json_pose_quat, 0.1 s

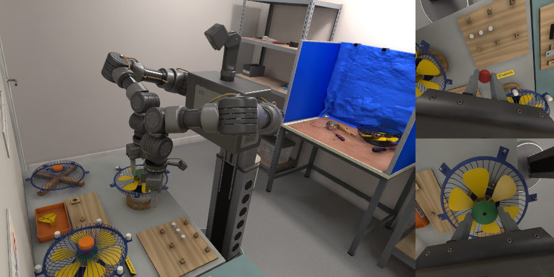R 447 -25 153, 0 0 -100, -99 12 0, 56. L 520 192 176, 0 0 -100, 63 77 0, 25. Base. Camera 927 823 768, -63 -65 -42, -75 66 11
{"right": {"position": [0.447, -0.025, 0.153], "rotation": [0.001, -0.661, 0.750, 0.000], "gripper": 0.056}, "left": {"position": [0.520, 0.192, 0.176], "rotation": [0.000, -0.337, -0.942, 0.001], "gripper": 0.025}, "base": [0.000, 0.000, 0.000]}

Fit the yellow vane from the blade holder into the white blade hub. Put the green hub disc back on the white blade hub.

{"right": {"position": [0.446, -0.026, 0.151], "gripper": 0.046}, "left": {"position": [0.520, 0.192, 0.177], "gripper": 0.000}}
